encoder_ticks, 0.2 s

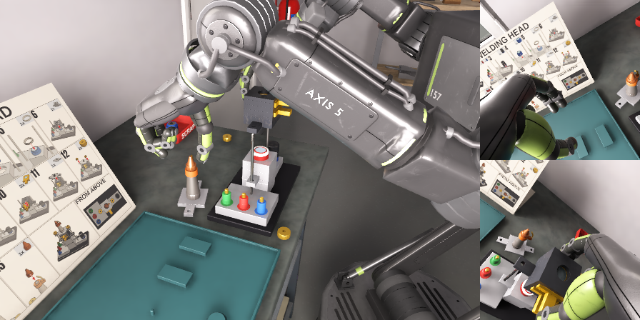R joints 122 15 -101 101 -94 96 -69, 472 -34 242, 0 1 -100, 87 -50 -1, 81, tips 17 -1 125, 23 95 126, 6 95 125, -10 43 56, -22 42 51. L joints 87 26 -52 59 77 -82 1, 644 153 244, -9 -16 -98, -87 50 0, 44, tips 15 -17 124, 24 -76 125, 6 -76 126, -10 -41 66, -21 -39 59. Torso joints 324. Base. Camera 632 605 507, -13 -84 -53, -99 15 1
3435,2222,902,3194,974,3142,1261,81,17,-1,125,23,95,126,6,95,125,-10,43,56,-22,42,51,3041,2344,1453,2717,2930,1115,2064,44,15,-17,124,24,-76,125,6,-76,126,-10,-41,66,-21,-39,59,324,0,0,2048

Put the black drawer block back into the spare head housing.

3433,2221,900,3192,974,3144,1264,66,21,66,105,21,58,123,5,61,118,-11,43,56,-22,42,51,3041,2345,1453,2717,2930,1115,2064,44,15,-16,125,24,-76,125,6,-76,126,-10,-41,66,-21,-39,59,324,0,0,2048
